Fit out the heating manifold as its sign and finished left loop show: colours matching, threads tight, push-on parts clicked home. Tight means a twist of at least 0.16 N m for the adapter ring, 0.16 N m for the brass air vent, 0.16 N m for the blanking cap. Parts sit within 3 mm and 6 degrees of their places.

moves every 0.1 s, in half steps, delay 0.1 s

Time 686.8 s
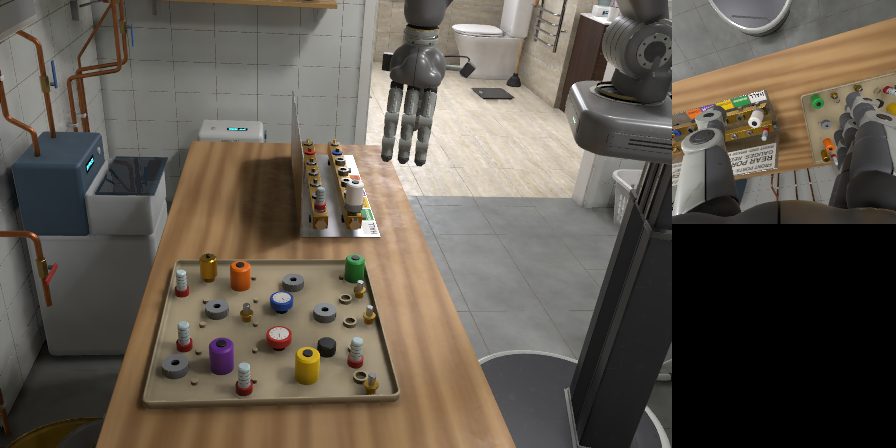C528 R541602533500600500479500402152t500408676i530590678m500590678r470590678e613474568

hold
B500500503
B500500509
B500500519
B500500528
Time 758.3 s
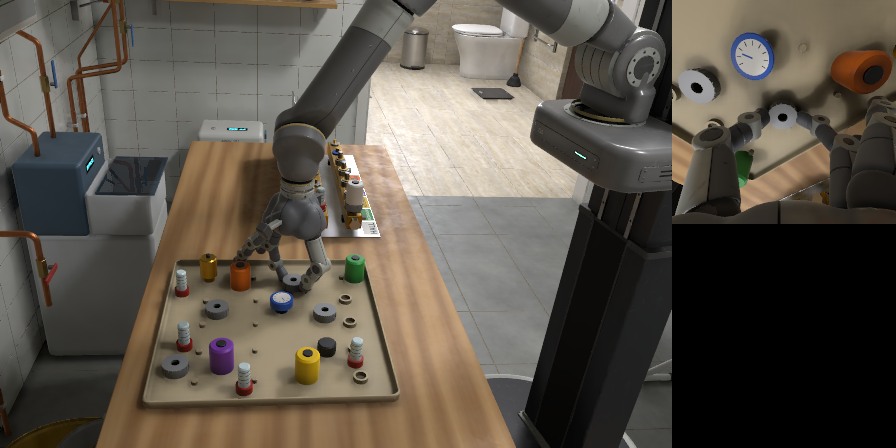C528 R489663498499600501420499560034t500469675i530611668m500526678r470610668e550516508

hold
R500500500i500499501r500497502
Ri500501499r500497501
R500492500
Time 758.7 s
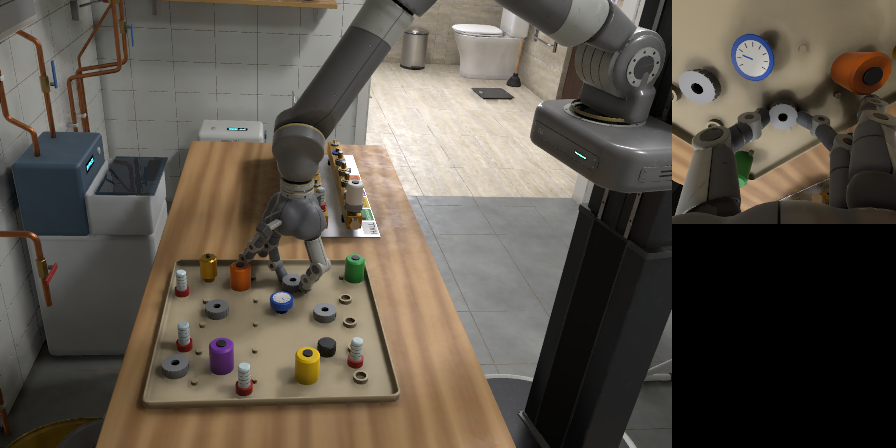C528 R489663498499600501420499559034t500469675i530606671m500526678r470605672e550516508

R500478500
R500456500r500496502
R500434500r500495502
R499414504
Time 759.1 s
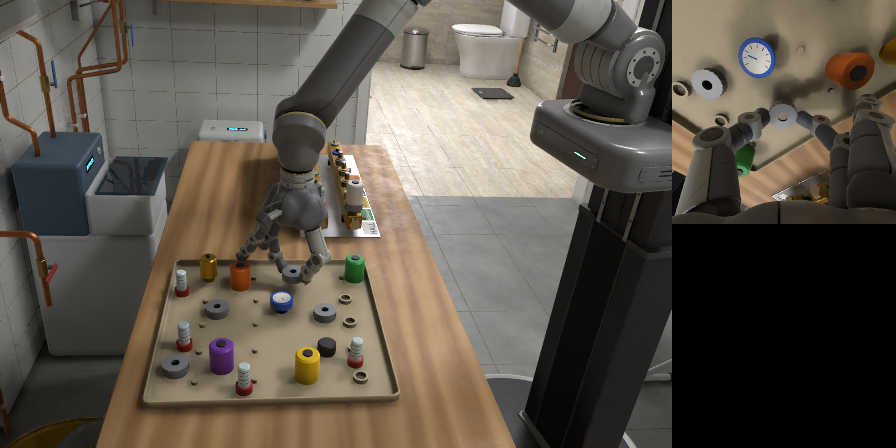C528 R489656498499600501420498559034t500469675i530603673m500526678r470600674e552512509

R500402513502502499500r500496502
R501400525502512499500
R503402537499520498500
R503410553499528498500
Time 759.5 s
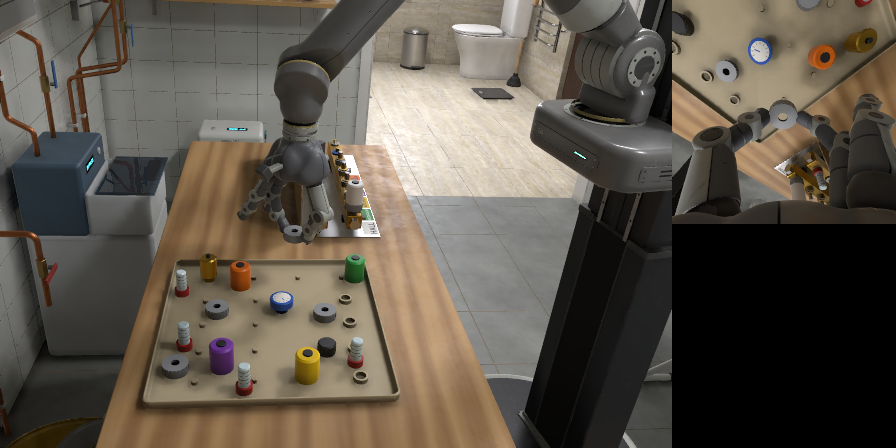C528 R489635501498600501423498564034t500469675i530603673m500526678r470595676e561499511

R506422569499532498500
R506434582499534498500
R506446590502534499500
R507458594502534499500
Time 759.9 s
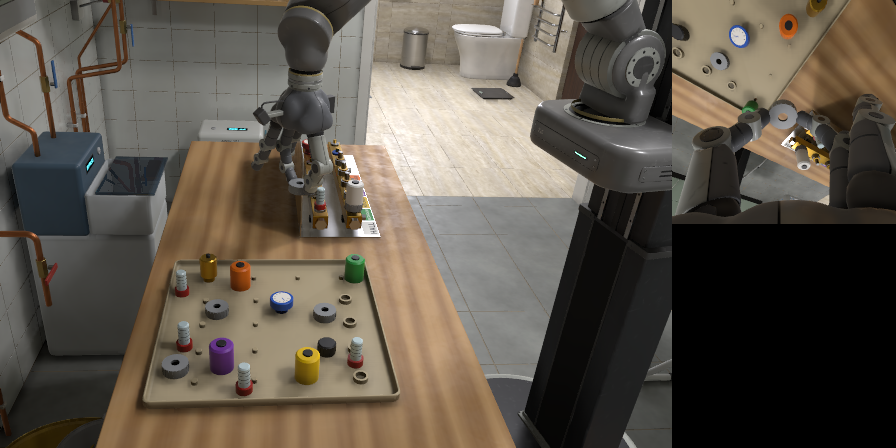C528 R491618517499600501441498581034t500469675i530603673m500526678r470595677e569489517

R508468598499532498500
R510478602499532498500
R508482604500534500500
R511486605502534499500
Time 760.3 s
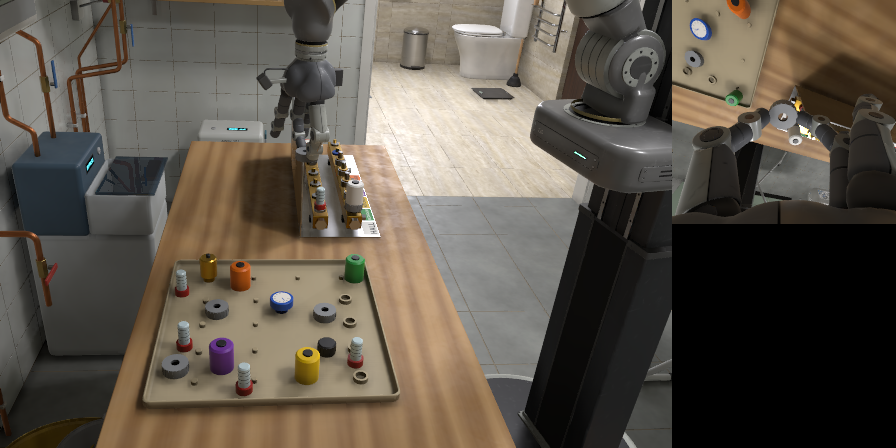C528 R492612539499600501463499593034t500469675i530603673m500526678r470595677e572485524

R511490605502532499500
R513496605500532500500
R515500604500534500500
R519504605502534499500
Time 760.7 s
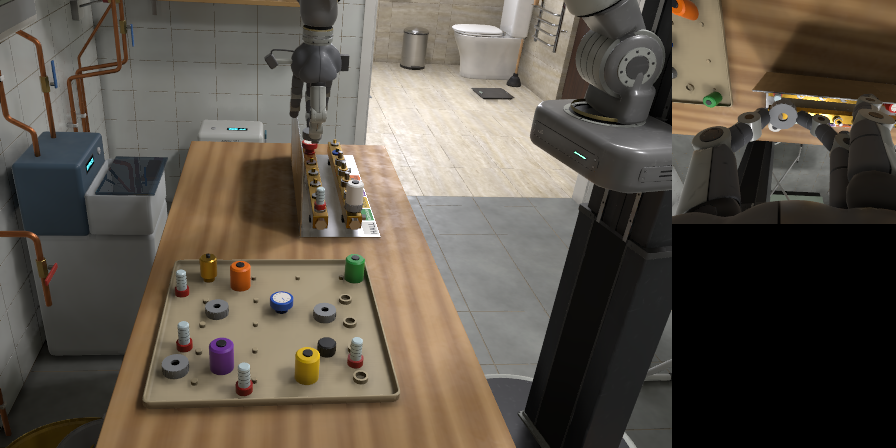C528 R495610562500600501488499599034t500469675i530603673m500526678r470595677e571485531

R518508603502532499500
R520514602500532500500
R524522601500532500500e485516546
R527528598502534501500
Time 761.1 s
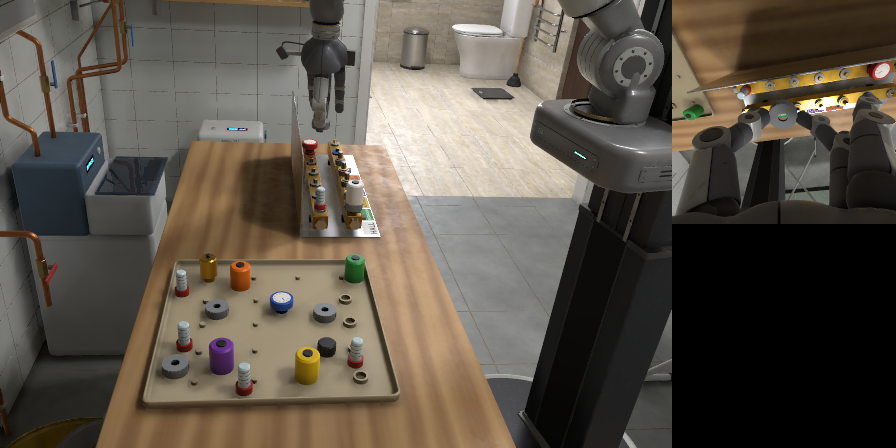C528 R499613585501600501513499599034t500469675i530603673m500526678r470595677e568487539

R529534596502534501500
R530540591500532500500
R529546589500532500500
R528552586502534499500
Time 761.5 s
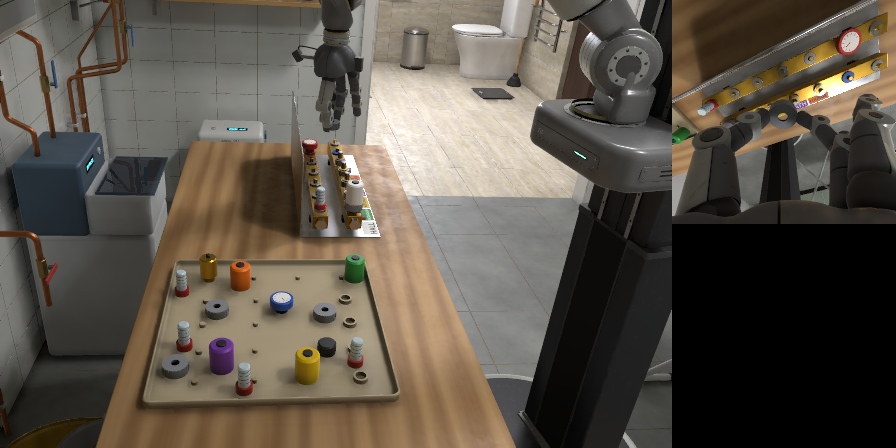C528 R505621606501600501538498593034t500469675i530603673m500526678r470595677e564493549

R529556581502532501500
R524560566501530502500
R519560549501526502500
R509550524500520500500
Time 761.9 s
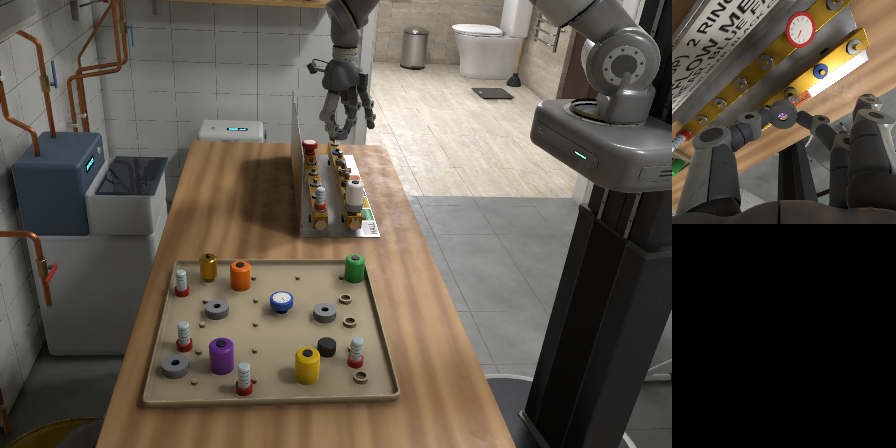C528 R511633622501600501559499581034t500469675i530603673m500526678r470595677e558502559

R504536507502512499500
R500518500502506501500
R502506499
hold
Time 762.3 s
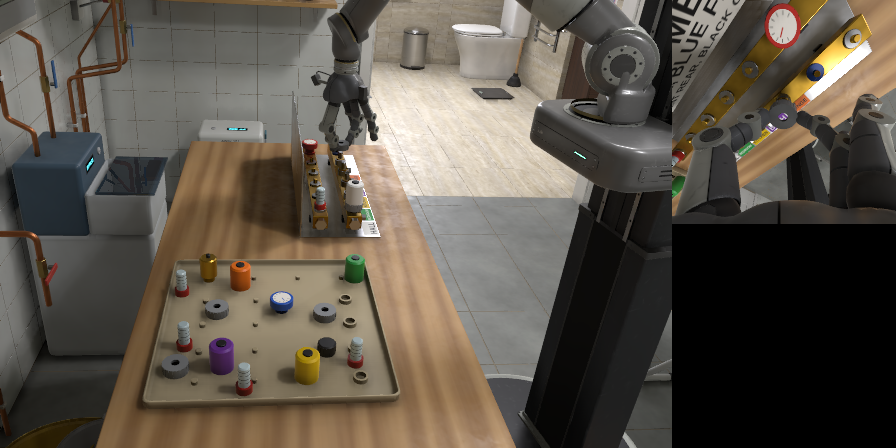C528 R512640624501600501566498575034t500469675i530603673m500526678r470595677e555508562

hold
hold
hold
R500502500
R500506500498500501500
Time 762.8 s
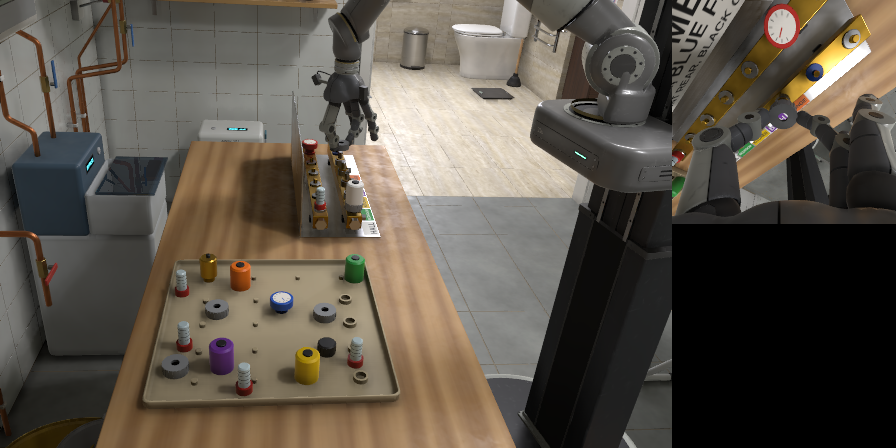C528 R512640625501600502565498576034t500469675i530603673m500526678r470595677e555507562

R498510501497500503500
R498512501497500503500
R500512500
R502510499
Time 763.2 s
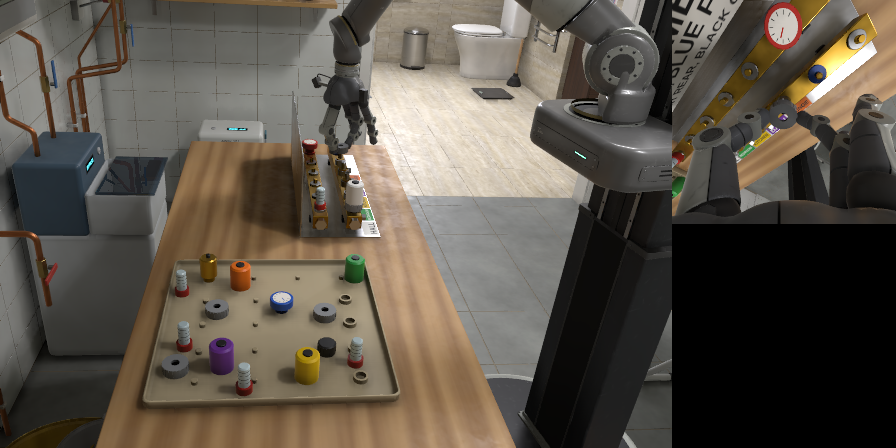C528 R512643625500600500565501576034t500469675i530603673m500526678r470595677e555508564

R502510499
R500512500
R500512500
R500510500
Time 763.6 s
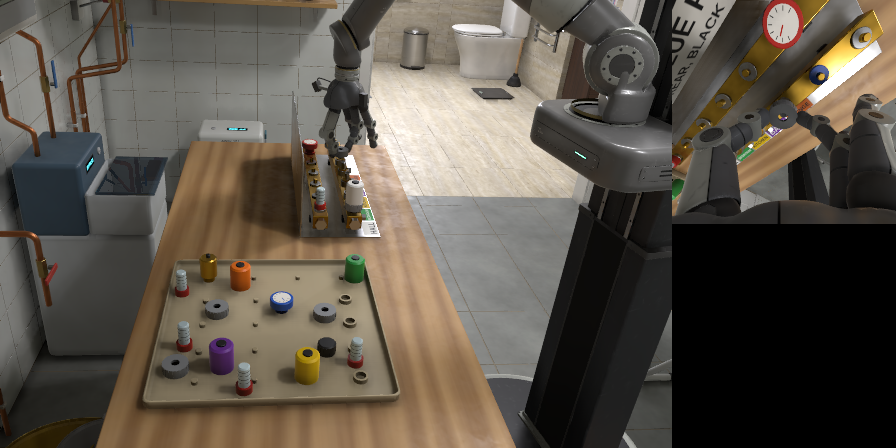C528 R512645625500600499565501576034t500469675i530603673m500526678r470595677e555510564

R500510500
R500510500
R500512500
R500512500
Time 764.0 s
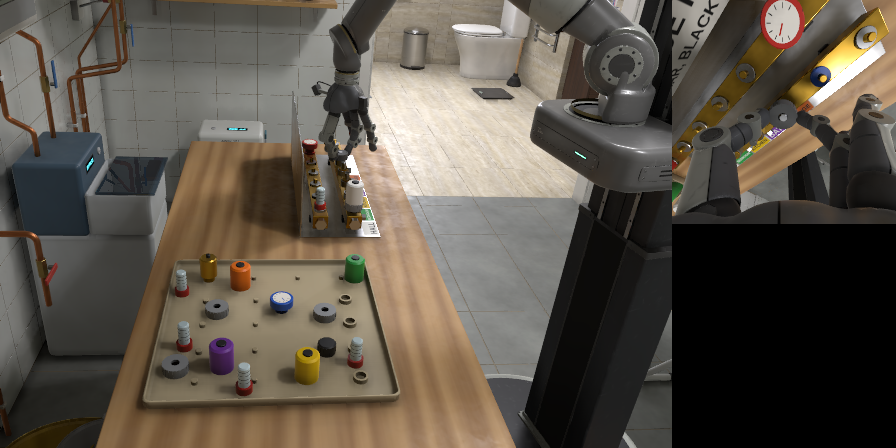C528 R512647625500600500565501576034t500469675i530603673m500526678r470595677e554511565

R502508499500508500500
R501504498500522500500
R499502498500534500500
R499504498500538500500
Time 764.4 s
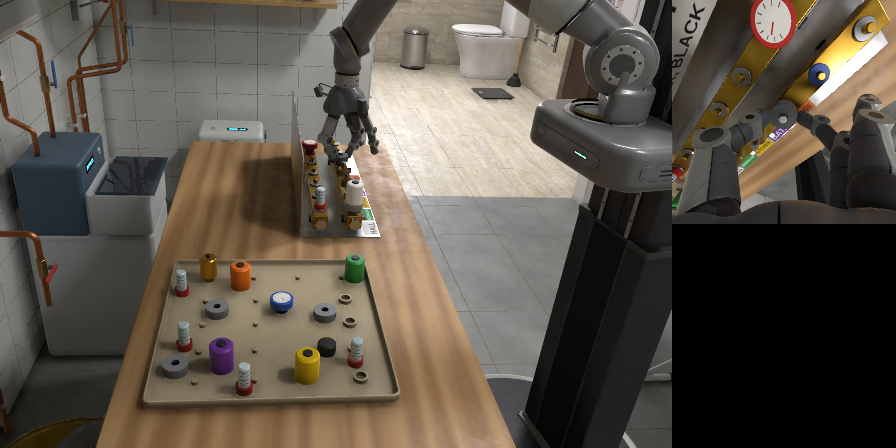C528 R512648625499600499573501568033t500471675i530603673m500527678r470595677e553512565

R499502498500538500500
R499502498500536500500
R499504498500528500500
R499502498500514500500
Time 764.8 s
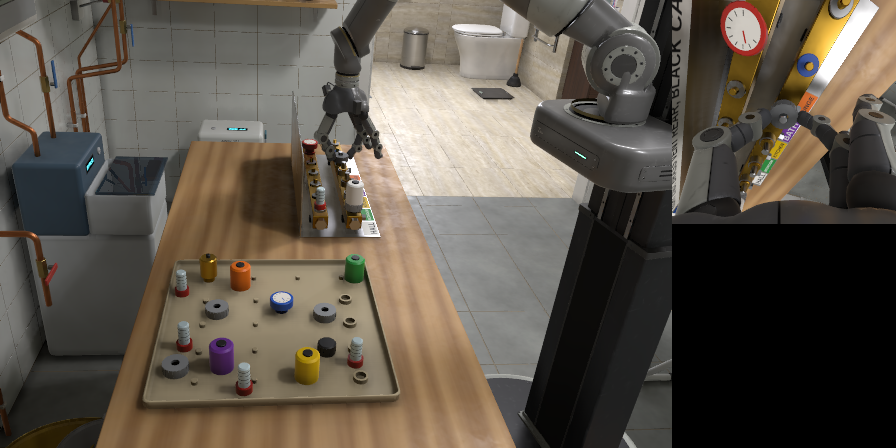C528 R512649625499600499589501546033t500471675i530603673m500527678r470595677e551514562

hold
hold
R482506518501484498500t500505499i500503498m500490497
R466508531501470496500t500501500i500501500m500499500
